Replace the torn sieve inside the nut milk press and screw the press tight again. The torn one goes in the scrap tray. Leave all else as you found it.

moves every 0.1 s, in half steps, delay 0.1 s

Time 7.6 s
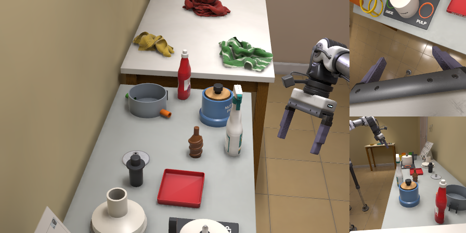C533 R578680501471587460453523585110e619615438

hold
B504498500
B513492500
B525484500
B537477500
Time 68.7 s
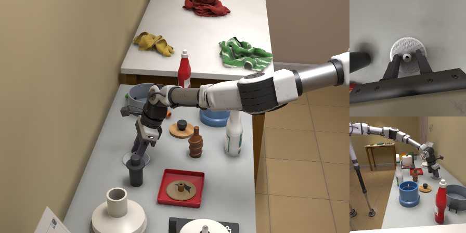C533 R471743570463593492478500598039e554654518

R500500500500500500461
hold
hold
hold
hold
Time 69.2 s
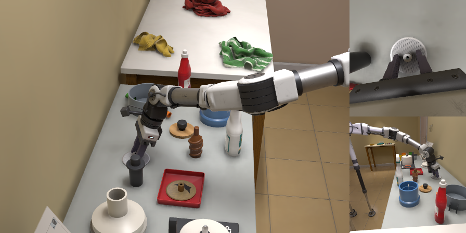C533 R471743570463593492478500598033e554654518

hold
hold
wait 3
R500488500
R499474502
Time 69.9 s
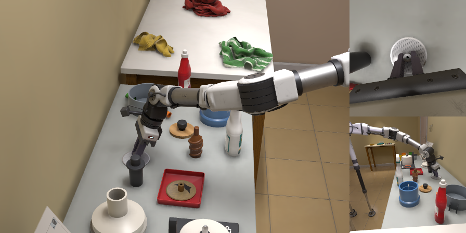C533 R471743570463593492478500598017e554654518

R506464505
R517462515500504500500
R535460533500508500500
R555458552500514500500
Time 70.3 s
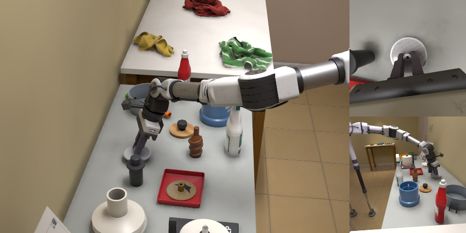C533 R472737571463592492479500598017e554650516

R569462563498522499500e500458491
R575466569500528500500
R577468574501532498500
R577468574501536498500
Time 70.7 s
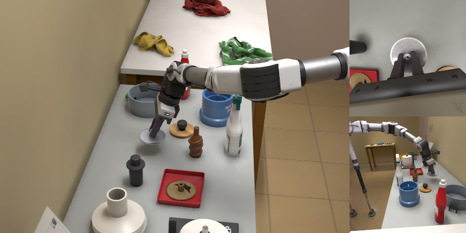C533 R486728584462592498494500600017e554642514

R577468574500542500500
R577468574500544500500
R577470574501544498500
R578470572501544498500
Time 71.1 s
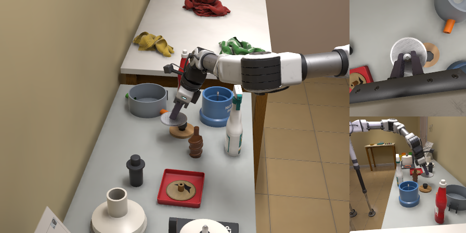C533 R503722600463592509524500597017e553637515

R578470572500542500500
R580468573500538500500
R580470573500534500500
R579472571501530498500
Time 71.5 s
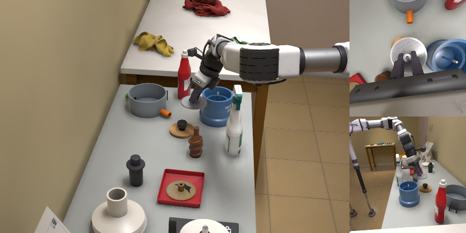C533 R520715616467592520553500585017e552633519

R574476566501524498500
R566482560500516500500
R547496544500508500500
R528510525500504500500
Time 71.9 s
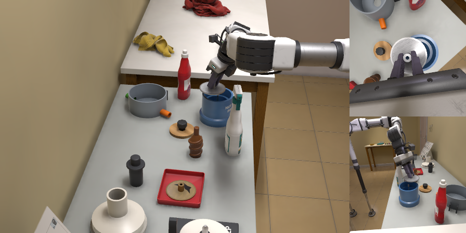C533 R536710630472592525567500574017e551631528

R511522510e498508513
R503526504e499508511
R500516500
hold
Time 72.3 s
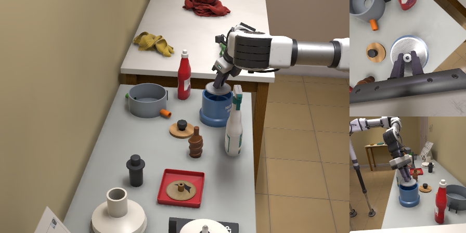C533 R540714634472592526568500573017e550632532

hold
R500500500
R500502500
R500506500
R498508499
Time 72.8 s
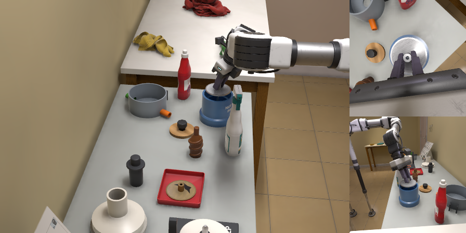C533 R540714634472592526568500573017e550633532

R498510499
R501510498
R501510498
R500510500
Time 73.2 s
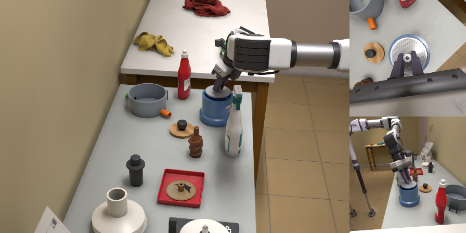C533 R540717633472592526568500573017e550634532

R500512500
R500512500
R500512500
R500510500
